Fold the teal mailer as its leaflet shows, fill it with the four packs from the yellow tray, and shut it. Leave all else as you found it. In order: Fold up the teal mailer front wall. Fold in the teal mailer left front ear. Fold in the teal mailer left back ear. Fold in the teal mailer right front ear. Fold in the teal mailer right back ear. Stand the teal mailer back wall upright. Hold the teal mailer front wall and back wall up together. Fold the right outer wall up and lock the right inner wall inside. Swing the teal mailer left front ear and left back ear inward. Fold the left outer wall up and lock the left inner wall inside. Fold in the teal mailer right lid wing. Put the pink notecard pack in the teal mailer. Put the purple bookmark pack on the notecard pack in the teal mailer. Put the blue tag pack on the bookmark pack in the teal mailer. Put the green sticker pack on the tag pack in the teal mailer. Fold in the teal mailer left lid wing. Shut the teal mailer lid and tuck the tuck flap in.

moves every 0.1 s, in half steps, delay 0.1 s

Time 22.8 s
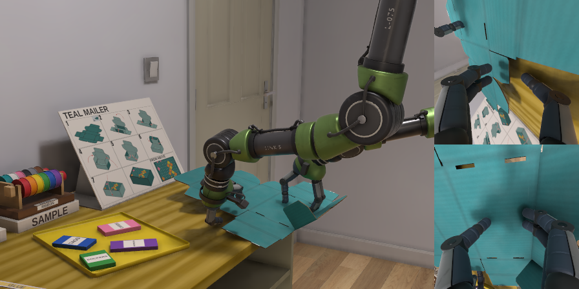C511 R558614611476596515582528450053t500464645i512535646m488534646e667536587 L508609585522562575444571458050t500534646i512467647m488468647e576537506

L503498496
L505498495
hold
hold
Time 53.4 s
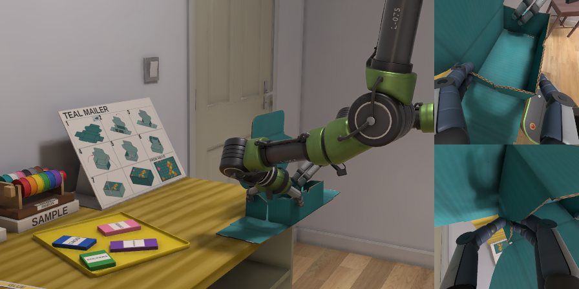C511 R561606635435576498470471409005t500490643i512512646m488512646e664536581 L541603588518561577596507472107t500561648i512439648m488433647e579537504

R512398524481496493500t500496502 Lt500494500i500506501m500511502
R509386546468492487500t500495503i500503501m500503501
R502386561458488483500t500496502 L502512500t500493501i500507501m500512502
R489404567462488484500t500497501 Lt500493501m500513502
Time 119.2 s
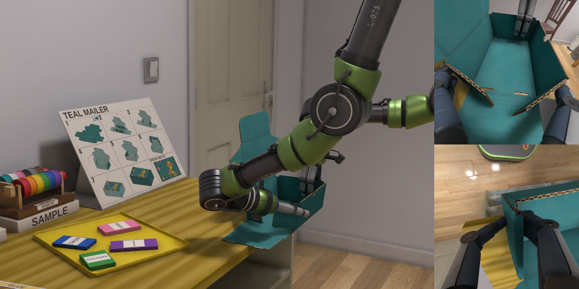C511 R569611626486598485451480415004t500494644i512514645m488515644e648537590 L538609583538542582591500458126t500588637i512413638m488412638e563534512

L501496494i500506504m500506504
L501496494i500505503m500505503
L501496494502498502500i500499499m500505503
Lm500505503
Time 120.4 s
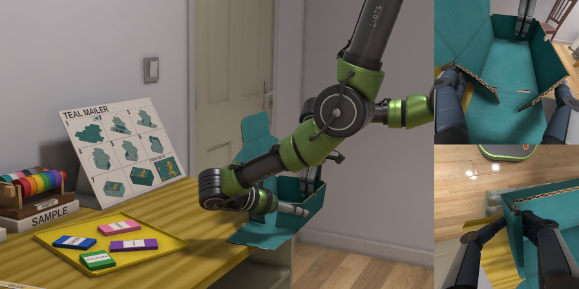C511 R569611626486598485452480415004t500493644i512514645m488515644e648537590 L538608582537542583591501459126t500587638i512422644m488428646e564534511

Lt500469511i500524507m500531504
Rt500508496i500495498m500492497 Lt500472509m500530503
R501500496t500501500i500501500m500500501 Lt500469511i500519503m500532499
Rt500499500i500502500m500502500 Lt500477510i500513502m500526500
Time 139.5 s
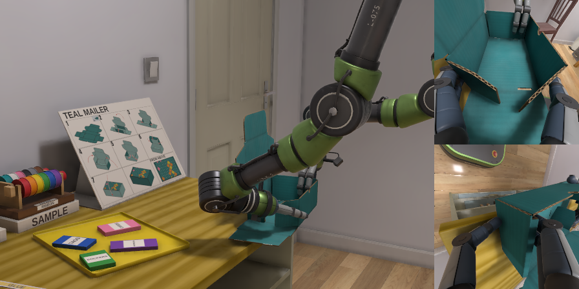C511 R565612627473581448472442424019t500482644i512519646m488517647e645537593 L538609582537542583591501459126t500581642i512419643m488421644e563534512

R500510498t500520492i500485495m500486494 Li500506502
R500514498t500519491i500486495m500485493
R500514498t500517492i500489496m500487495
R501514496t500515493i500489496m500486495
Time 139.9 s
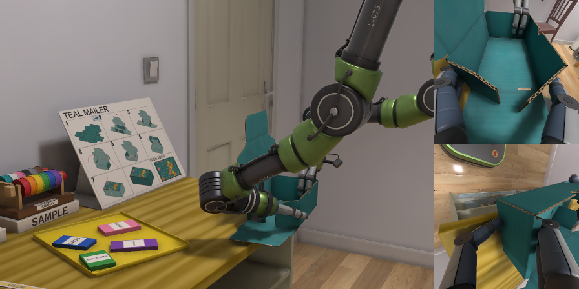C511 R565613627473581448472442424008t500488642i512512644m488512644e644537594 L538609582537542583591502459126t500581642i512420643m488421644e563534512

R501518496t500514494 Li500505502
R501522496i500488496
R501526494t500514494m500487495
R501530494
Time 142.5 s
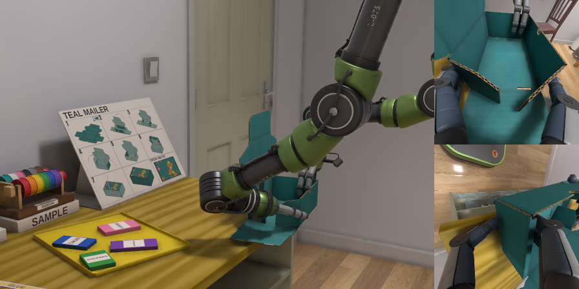C511 R565612627473581449471442423026t500478644i512521645m488521646e645537593 L538610582537542583591501459126t500580642i512422644m488421644e563534512

R494422501526502490500m500502500
R490408500528502490500t500501500 Li500500501
R488408496521500493500t500504500i500497500m500497500 Li500499501
R485422495509500497500t500504500
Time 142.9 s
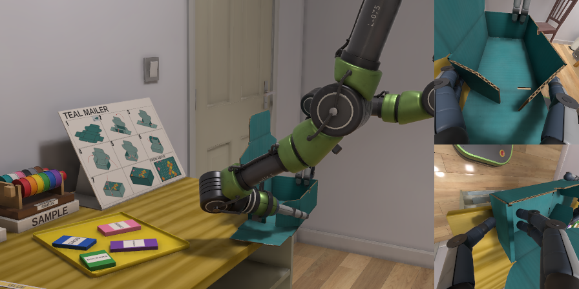C511 R564602627476588459468453418034t500474645i512524646m488524646e646537592 L538610582537542583591501459126t500581643i512422644m488421644e563534512

R479440494498500502500t500504499i500496499 Li500501500
R477460494489500504500t500502500i500498500m500498500
R475474492485498506500t500504501i500496501m500496501
R479488492485498508500t500503501 Lt500499500
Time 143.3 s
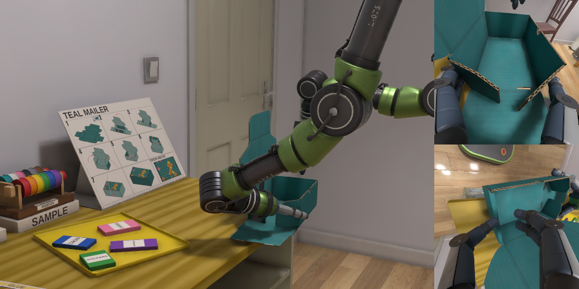C511 R561591627477589461468455417026t500478645i512521646m488521646e645537592 L538610582537542583591501459126t500580643i512421644m488421644e563534512

R481500493487498506500t500504500i500496500m500496500
R481508491487500506500t500505500i500494500m500494500
R481510491489500506500t500505500i500494500m500494500
R483510493489500504500t500505500i500495500m500495500
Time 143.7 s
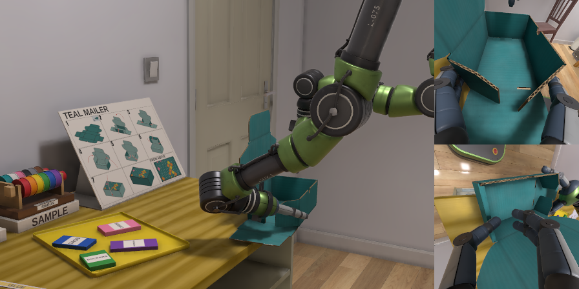C511 R558590625474585454470448420017t500483645i512516647m488517647e642537594 L538610582537542583591501459126t500580643i512421643m488421644e563534512

R487508492491502503500t500503499i500497499m500497499 Lt500501500i500500501
R490508488496512499500t500509496i500493497m500493497
R491506482498526498500t500502500i500498500m500498500
R488506472499546492500t500506498i500495499m500495499 Li500501500
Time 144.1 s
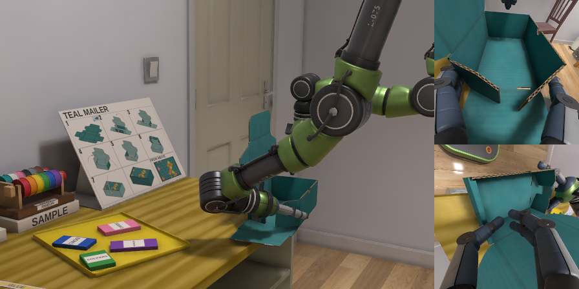C511 R555592624472582450470443423005t500489644i512510646m488511646e640537595 L538610582537542583591501459126t500581642i512420644m488421644e563534512

R486506463500562488500t500512494i500490496m500490496
R483506459500572486500t500497501i500501500m500501500
R481508456501576484500t500494503i500505502m500504502
R481510456501578484500
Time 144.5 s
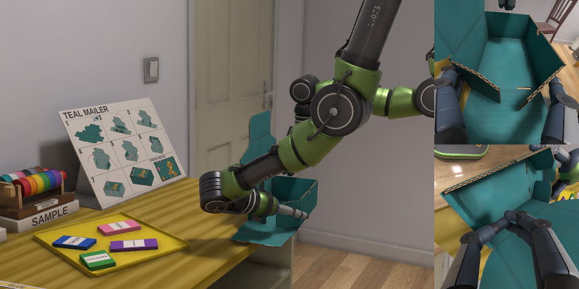C511 R552593619463584460446446436000t500495642i512505644m488505644e641537593 L538610582537542583591501459126t500581642i512421644m488421644e563534512

R481516458500574486500
R479536466500558488500t500499501
R480558474499538492500
R483576483
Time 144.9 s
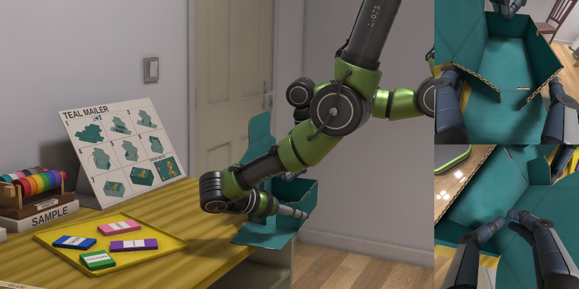C511 R549596613457587476421451463003t500489645i512510646m488509646e640537592 L538610582537542583591501459126t500581642i512421644m488421644e563534512

R486582488
R491574492
R497562495
R500546498
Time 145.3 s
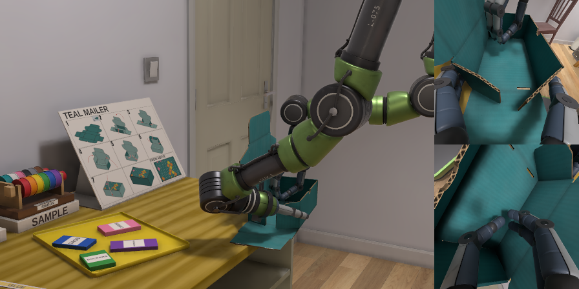C511 R546608611458588480417453470004t500489646i512510646m488509646e637536593 L538610582537542583591501459126t500581642i512421644m488421644e563534512

R502534498
R502524498
R502522498
Rt500495502
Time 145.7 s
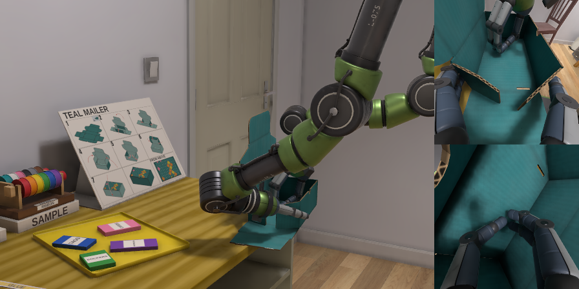C511 R546614611457588480417453470000t500493644i512510646m488509646e635536593 L538610582537542583591502459126t500581642i512420644m488421644e563534512

Rt500492503
R496512497500500500500t500490505
Rt500488506
Rt500486507
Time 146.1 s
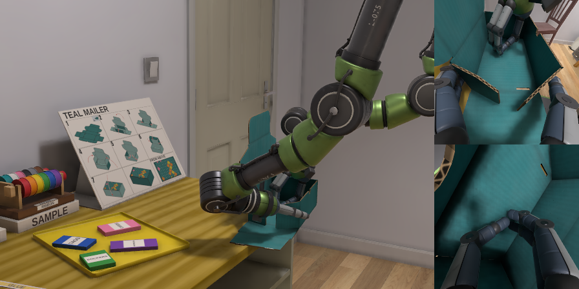C511 R546615611457588480417453470000t500496641i512510646m488509646e635536593 L538609582537542583591501459126t500581642i512420643m488421644e562534512

R498510498t500485507
Rt500483507 L499498492502498502500
Rt500482507 L493494479505492507500
Rt500481507 L491492468507490509500
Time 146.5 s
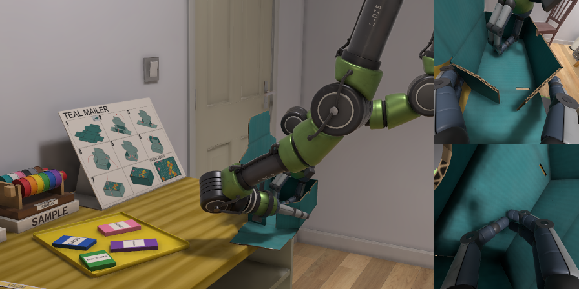C511 R546615611457588480417453470000t500495642i512510646m488509646e635536593 L538609582537542583591502459126t500581642i512420643m488421644e563534512

Rt500480508 L490490464
Rt500479508 L491490470503496505500t500496502m500501501
Rt500478508 L493494481t500492504i500504502m500504502
Rt500477507 Lt500496502
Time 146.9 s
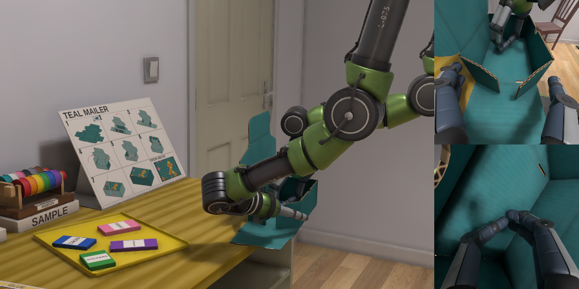C511 R546614611457588480417453470000t500494643i512510646m488509646e635536593 L537608577531541586593507463126t500580643i512420643m488421644e568535508

Rt500477507 Lt500494502i500504502m500505502
Rt500476507 L498500500t500501500m500502501
Rt500475507 Lt500498500i500503501m500503501
Rt500474507 Lt500499500i500499500
Rt500473507 Lt500493502i500503501m500506502
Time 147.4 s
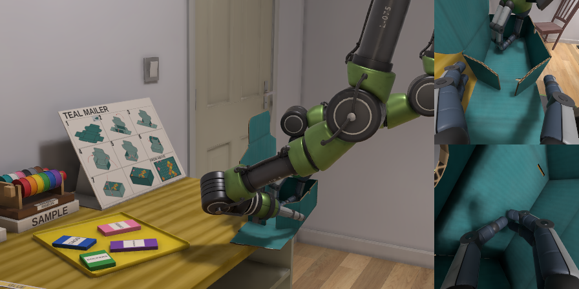C511 R545614610457588480417452470000t500493644i512510646m488509646e635536593 L536608576531541586593507463126t500574646i512425646m488426646e568536507

Lt500499500m500501500
Rt500472507 Lt500496501i500507502m500504501
Lt500499499i500504500m500502499
Rt500472507 Lt500497501i500503501m500503501
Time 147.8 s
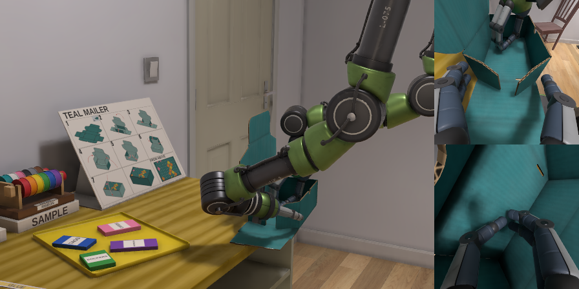C511 R545614610457588480417452470001t500492644i512510646m488509646e635536593 L536608576531541586593507463123t500570647i512430647m488430647e568536507

Rt500472507 Lt500490502i500508502m500507502
Rt500471507 Lt500499500i500501500m500501500
Lt500496501i500504501m500504501
Lt500505498i500497499m500496499
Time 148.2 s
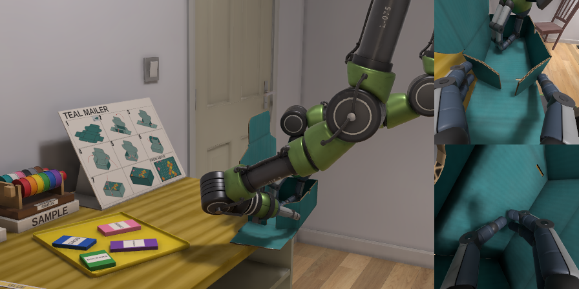C511 R545614610457588480417452470001t500491644i512510646m488509646e635536593 L536608576531541586593507463113t500565647i512434648m488435648e568536507

Rt500471507 Lt500497500i500503500m500502500
Rt500470507 Lt500502498i500500498m500499498
Lt500498500i500501500m500501500
Lt500491501i500507501m500507501
Lt500502499i500499499m500499499
Rt500470506 Lt500501499i500501499m500500499
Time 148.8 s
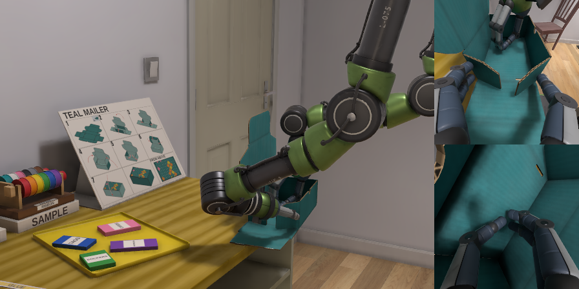C511 R545614610456588480417452470002t500491645i512510646m488509646e635536593 L536608576531541586593507463106t500561647i512438648m488438648e568536507

Rt500469506 Lt500500499m500499500
Lt500493501i500504501m500504501
Lt500501500i500501500m500501500
Lt500497500i500504500m500503500
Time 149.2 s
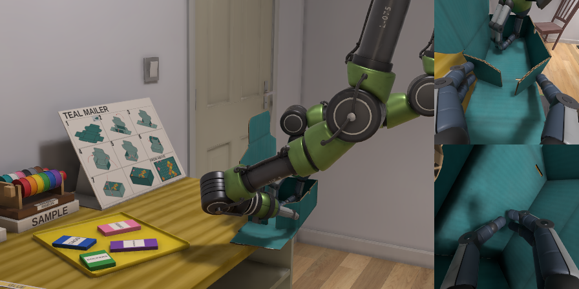C511 R545614610456588480418452470003t500490645i512510646m488509646e635536593 L536608576531541586593507463104t500560647i512439647m488438648e568536507

Lt500497500i500504500
Lt500495500i500504500m500503500
Li500504500m500503500
Lt500496500m500503500
